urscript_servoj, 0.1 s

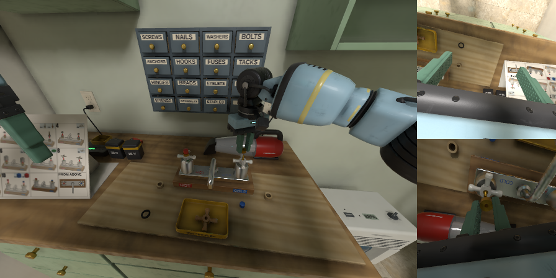R joints 130 11 -94 66 -75 95 -152, 579 -58 176, 1 0 -100, -44 90 0, 21. L joints 23 122 36 116 134 -102 42, 321 345 323, 0 0 -100, 0 100 0, 110. Torso joints 432. Base. Head 7 32. Camera 189 12 454, 84 10 -54, 12 -99 0
servoj([2.2697, 0.2000, -1.6488, 1.1437, -1.3135, 1.6644, -2.6522]) # right
rq_move(207) # right
servoj([0.3940, 2.1294, 0.6294, 2.0174, 2.3472, -1.7771, 0.7247]) # left
rq_move(0) # left
set_torso([0.432])
set_base([0.000, 0.000, 0.0000])
set_head([0.1249, 0.5668])

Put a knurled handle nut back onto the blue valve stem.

servoj([2.2613, 0.2189, -1.6437, 1.1837, -1.3219, 1.6582, -2.7099]) # right
rq_move(255) # right
servoj([0.3943, 2.1284, 0.6289, 2.0173, 2.3466, -1.7777, 0.7243]) # left
